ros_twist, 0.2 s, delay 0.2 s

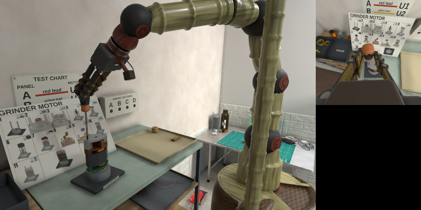R 377 546 342, 68 25 -69, 36 -93 1, 32. Camera -244 781 440, 74 -64 -22, -65 -76 0

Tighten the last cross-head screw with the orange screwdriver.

twist: {linear: {x: -0.001, y: 0.007, z: 0.001}, angular: {x: 0.01, y: -0.01, z: -0.71}}
gripper: {position: 0.021}
